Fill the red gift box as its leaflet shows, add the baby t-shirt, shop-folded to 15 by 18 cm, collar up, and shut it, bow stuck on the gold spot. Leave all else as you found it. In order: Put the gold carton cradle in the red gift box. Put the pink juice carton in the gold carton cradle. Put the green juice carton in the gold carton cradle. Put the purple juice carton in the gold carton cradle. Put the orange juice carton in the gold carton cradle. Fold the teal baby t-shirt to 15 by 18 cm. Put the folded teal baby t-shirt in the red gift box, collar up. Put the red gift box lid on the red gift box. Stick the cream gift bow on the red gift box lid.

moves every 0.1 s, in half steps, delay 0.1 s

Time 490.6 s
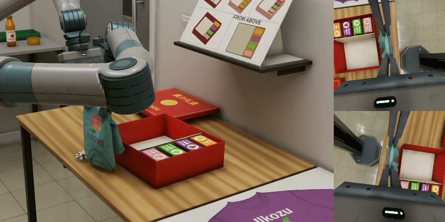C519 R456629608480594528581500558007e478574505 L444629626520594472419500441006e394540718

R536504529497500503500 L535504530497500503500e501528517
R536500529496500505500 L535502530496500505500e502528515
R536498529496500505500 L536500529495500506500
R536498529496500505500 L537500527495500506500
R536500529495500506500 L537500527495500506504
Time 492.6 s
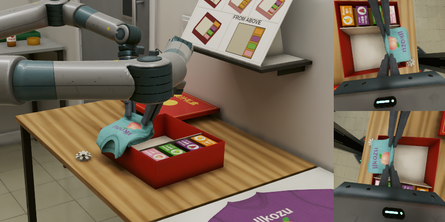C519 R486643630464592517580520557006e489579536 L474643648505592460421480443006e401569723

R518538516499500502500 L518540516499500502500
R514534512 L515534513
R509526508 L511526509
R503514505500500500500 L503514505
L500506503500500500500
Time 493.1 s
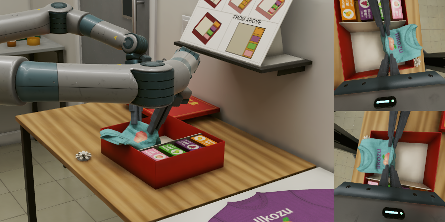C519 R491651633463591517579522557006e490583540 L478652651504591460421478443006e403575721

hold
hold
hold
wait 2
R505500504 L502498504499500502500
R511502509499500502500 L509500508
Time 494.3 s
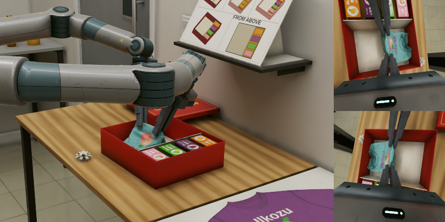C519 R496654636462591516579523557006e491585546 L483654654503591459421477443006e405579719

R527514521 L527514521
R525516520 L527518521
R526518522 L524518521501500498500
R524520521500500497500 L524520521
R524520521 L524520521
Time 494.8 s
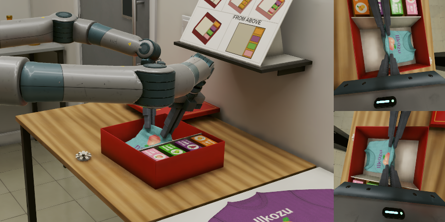C519 R502658641462591516579523557006e491588553 L489658659503591459421477443006e408583716

R524522518 L524522518
R524522518 L524522518
R524524518 L524524518
R524524518 L521526518
R521526518 L521526518
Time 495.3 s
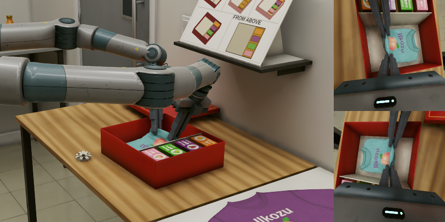C519 R508663645463591516579522557006e491591562 L496664663503591459421477443006e412589710

R518526516 L518526516
R512524513 L514524512
R511518509 L509518511
L503510505
hold
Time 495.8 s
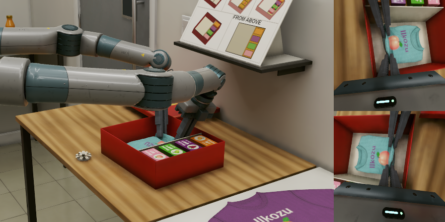C519 R512669648463591516579522557006e490594567 L499669666503591459421477443006e414592706

R497500500
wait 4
L497498500
R497498500
hold
L497498500500500500510
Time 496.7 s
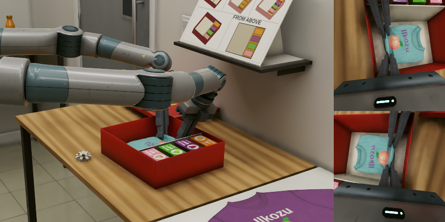C519 R513669649463591516579522557006e490594568 L500669666503591459421478443006e414593705

R499500502501500498500 L499498502500500497500
R500500503504500495508 L500500503502500494505
R502500504505500494500 L499500504505500491500
R502498504506500490507 L500498506506500490505
R502498504508500488500 L502496504508500488500
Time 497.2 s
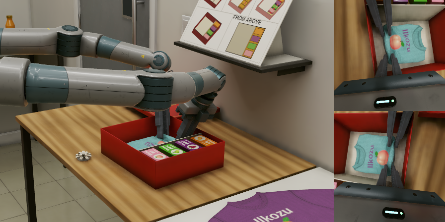C519 R513670649465592518580520557015e490594566 L500670667505592461420480443014e413593707

R505496504509500487500 L503496505509500487505
R506494505509500487500 L505494507509500487500
R506490508509500487500 L506492505509500487500
R506486508509500487500 L505486507508500488500
R503480505509500489500 L503480505508500488500
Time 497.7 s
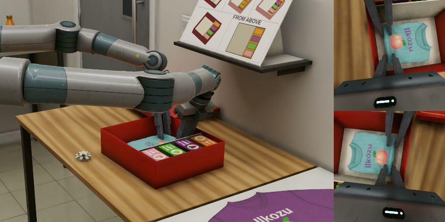C519 R515669650473593523581509558020e490594561 L502669668514593467419491442021e411590711

R500470503508500491500e502484486 L500470503508500491500
R496464499505500494500e502478489 L496464499507500492500
R493460496504500493500 L493460496
R490460496 L490460496501500496500e495468506
R490458496504500495500 L490460496501500496500e496466505
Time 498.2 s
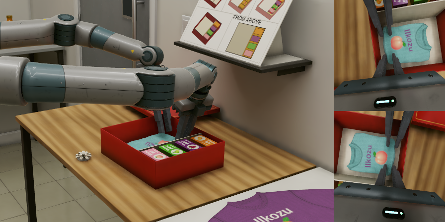C519 R515664650479594528581501559020e491589556 L502664668520594472419500442021e409584714

R487462494503500497500 L487462494501500496500e493472508
R485462490503500497500 L484462491503500497500
R484466491 L484466491503500497500
R484472491501500498500 L484472491
R487480494 L487480494
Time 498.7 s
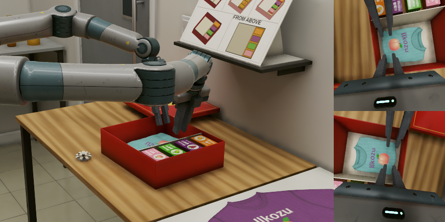C519 R513655649482594530581497558020e491585550 L500655666523594473419503442021e407575717

hold
hold
hold
R500502503501500498509 L499504502501500498508
R503508505503500497524 L500510503503500497523
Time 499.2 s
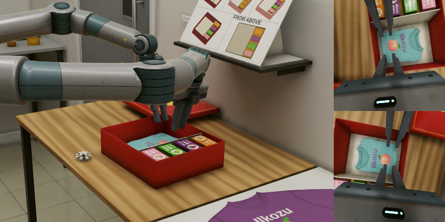C519 R512654648482594530581497558020e491584549 L499654666523594473419503442023e406574717

R506516505502500494500 L500518503504500495500
R506522505502500494511 L500522503502500494511
R502526504 L499526502502500494500
R496528502503500497509 L494526500502500494509
R493530499503500497500 L493528496
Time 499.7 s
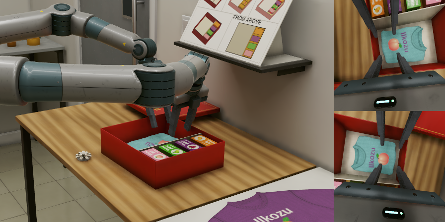C519 R513657649485594532581493558055e491586549 L500658666526593475419507442055e406576717

R493528496503500497500 L493528496
R495526496 L494528498
R497526497 L494526498
R497526500 L494524500
R496524502 L497522500
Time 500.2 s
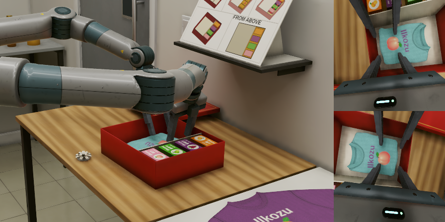C519 R513664648486593533581491558064e491590547 L499664666527593476419508442064e406579718

R496522502 L497522500
R496522499 L497522500
R496518499 L496518499
R494512498499500502500 L493514499
R488506492497500503500 L487506494497500503500
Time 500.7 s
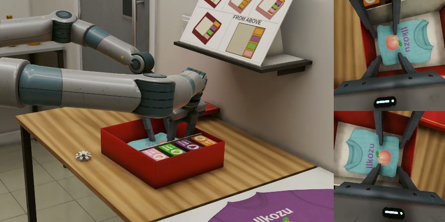C519 R512670648486593533581491558064e490593548 L499670665527593476419508442064e407582717

R481502488495500506500 L480504490495500509500
R478502486492500509500 L478502486494500510500
R479500487492500512500 L479502487492500512500
R481500488492500512500 L481500488491500511500
R484500491492500512500 L482500490491500511500
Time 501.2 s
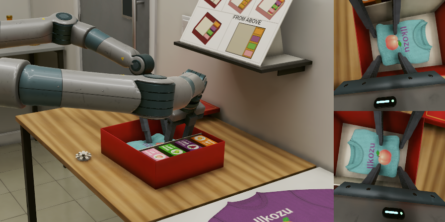C519 R509671646481594529581499558064e491593548 L496671663521594472419501442064e407584717

R485500492492500509500 L485500492492500509500
R488500495493500508500 L488500495495500509500
hold
R494498500497500503500
R497498500
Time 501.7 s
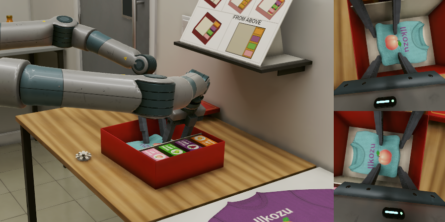C519 R507671645475594525581506558064e491593550 L494671662515593468419493442064e407586717

R497498500 L497498500
hold
hold
R499498502500500500496 L499498502500500500496
R500496503500500500493 L500496503499500502493
R502496504 L502496504
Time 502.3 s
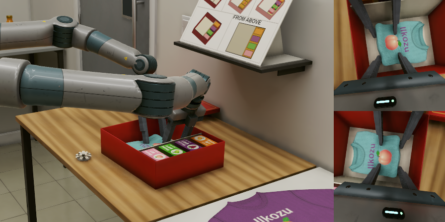C519 R507671645474593524581507558057e491594551 L494671662515594468419493442057e408587716

R502496504499500502495 L502496504499500502495
R502496504 L500498503
R502496504500500500497 L500496503500500500497
L500496503
R500496503500500500496 L503496503500500500496
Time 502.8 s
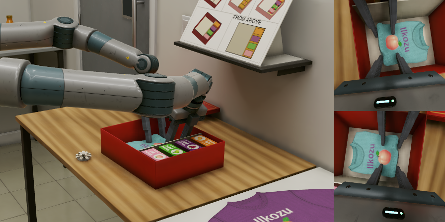C519 R508671646474593524581508558049e491594553 L495671663514593467419492442049e408587716

R500496503
R502496504500500500497 L503498503500500500497
R502496504
R502496504498500499496 L502498504500500497496
hold
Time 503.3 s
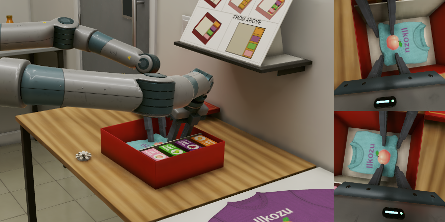C519 R509671646473593524581508558042e491594553 L496671663514593467419492442042e408587715

R500498503500500500497 L502496504500500500496
R502498501 L502496504500500500500
R503498503
L499498502
hold
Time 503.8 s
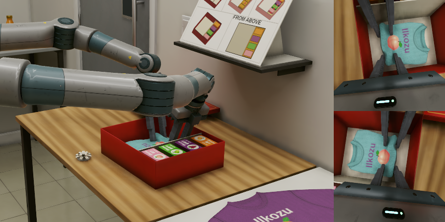C519 R510671647473593524581508558035e491594555 L497671664514593467419492442034e409588715

hold
hold
hold
hold
R499498502500500497496 L499500502500500500497
R500500503498500499493 L500500503500500500504
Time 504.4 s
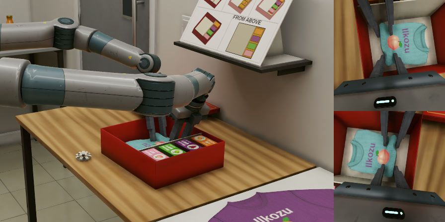C519 R510671647473593524581508558035e491594555 L497671664514593467419492442032e409588715

R500500503500500500500 L500500503500500500506
R500502503500500500496 L502500504500500500505
R500500503 L502498504
R502500504500500500497 L502498504500500500497
R502498504 L500498503
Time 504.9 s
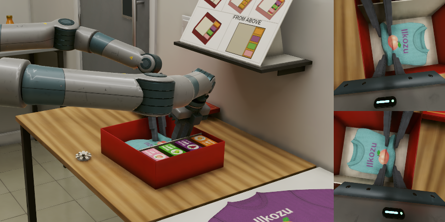C519 R511671647474593524581508558021e491594556 L498671665514593467419492442021e409588714

R502498504500500500496 L502500504501500498496
R502498504
R502498504501500498496 L502498504501500498496
L502498504
R500498503500500500496 L502498504500500500496
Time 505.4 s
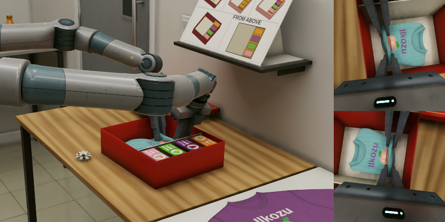C519 R512671648474593524581508558014e491594557 L498671665514593468419492442014e409588713

R503498503 L502498504
R502498504500500500497 L502498504500500500497
R502498504 L502498504
R502498504
L500500503
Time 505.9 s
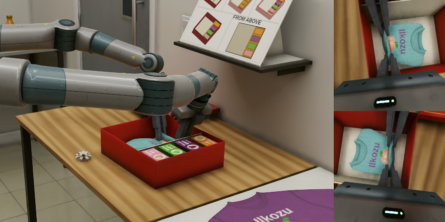C519 R513671649473593524581508558009e491594558 L499671666514593467419492442009e410589713

R499498502498500499497
hold
L497498500500500500497
hold
R497498500500500500497 L497498500500500500497
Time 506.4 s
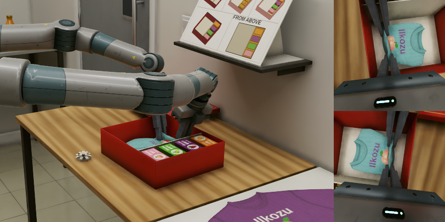C519 R513671649474594524581508558008e491594558 L499671666514593467419492442008e410589713

R497498500500500500504
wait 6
R499496502500498500500 L497498500498498499500
R499494502500496500500 L497494500498496499500
R499490502499494502500 L497490500499494502500
R499486502499492502500 L497486500499492502500
R499482502499490502500 L497484500499490502500
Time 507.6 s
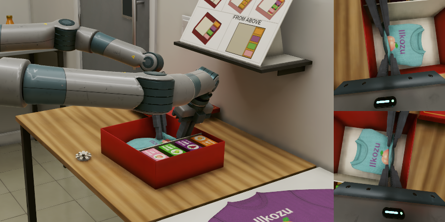C519 R513670649472593523579509561008e491594560 L499670666515593467421491440008e410588713

R500482503497490503500 L497484500497490503500
R499480504497490503500 L496482502496490505500
R500480506496492505500 L496480502496490505500
R500482506495492503500 L496482502496492505500
R499486507495494503500 L497486503497494503500
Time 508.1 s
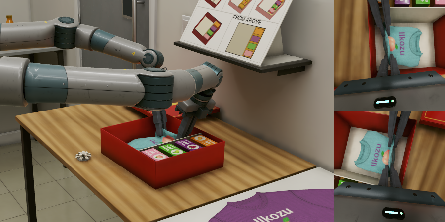C519 R514667650468593519575512565008e490593564 L500667666515593466425488435008e409587714

R502494507 L499496504497496503500
R502504507 L500504506
R503510505 L502510504
R502512501 L503510503
L500506500
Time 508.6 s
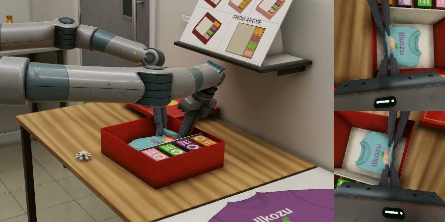C519 R515667651467593517573514567008e490593569 L500667667514593465427486433008e410588713

R499502502 L499502502
hold
hold
hold
hold
hold
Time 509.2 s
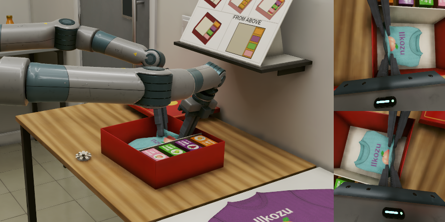C519 R515668651467593517573514567008e490593570 L500668667514593465427486433008e410588713

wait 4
R493500496 L494502498
R490504494501500498500 L490504496501500498500
R485508490503502497500 L485508492503502497500
R482508487504502495507 L482506490504502495500
R481506488e501500474 L481506488503502497500
R484502491503502497510e502498483 L485502492503502497509
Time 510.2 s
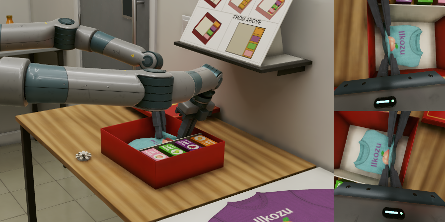C519 R513669650469593519574511566008e490594565 L499669666515593467426488434008e409588714

R493500499501502498508 L493500499
R500498503503500497505 L500498503503500497512
R506496505504500495500 L505496507504500495500
R508492507507500492500 L509494508505502491500
R509488508508502491500 L511488509506504490500e503488497
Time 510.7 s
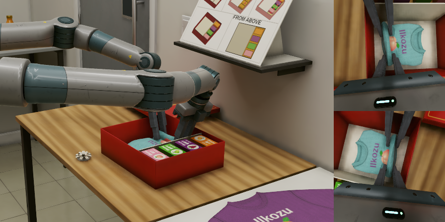C519 R513670650472594521575507566023e491593561 L499670666518593469425492434023e408586715

R509484508508504491500 L509484511508504491500
R505478507507504492500 L506478508507504492500
R500476503504504495500 L502476504
R499472502503502497500 L499472502503502497500
R497470500503502497500 L499470502503502497500
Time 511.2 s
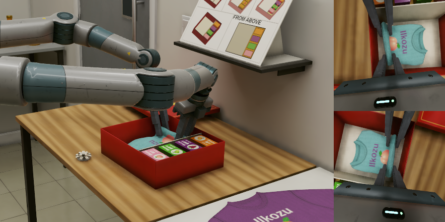C519 R515666651477594526577501564023e491591558 L501666667521594472423499436023e408583715

R496468499503502497500 L497468500
R494470498 L496470499501502498500
R491472498501504498500 L494472498501504498500
R490474496501504498500 L491474498
R487474494 L490474496503504497500
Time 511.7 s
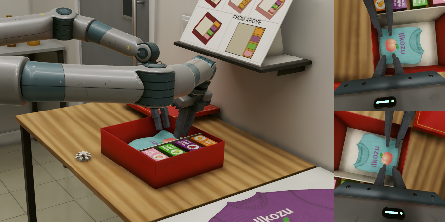C519 R514660650479594528578499563023e491588556 L500661667522594473422501437023e408579716

R485474492503502497500 L488474495
R484474491503502497500 L485476492501502496500
R482476490503504497500 L483478493501502496500
R481476488 L481478491501504496500
R479478487503504497500 L481478488503504497500
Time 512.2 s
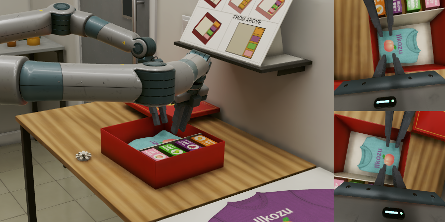C519 R512655648481594530579496561023e491586551 L498656666524594474421503439023e406575718

R481482488 L484480488
R484486491 L487486491501502498500
R488490495 L490490496
R493494499
hold
